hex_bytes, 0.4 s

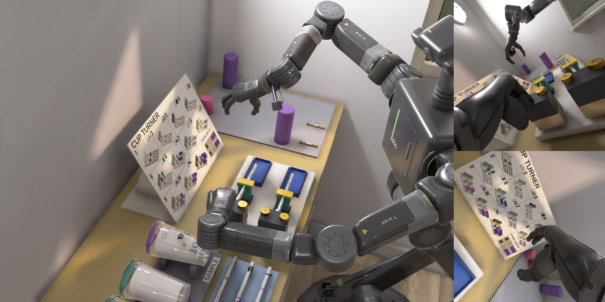R 99 1003 1436, -7 93 35, -100 -8 2, 68, tips 15 5 124, 24 88 126, 5 88 126, -10 41 65, -22 40 59. L 70 1112 1106, 13 84 53, -13 55 -83, 0, tips 21 -44 80, 17 -51 125, 6 -43 75, -10 -40 67, -22 -39 60. Base. Camera 2029, 3 63 77, 100 -6 0

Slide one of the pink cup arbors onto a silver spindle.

409A2E8557A568A6B14E980080080080080080080F7F47F08007F380B80A7F380F800800800800800800FFF800800800800800800800800800800800800800800800800800800
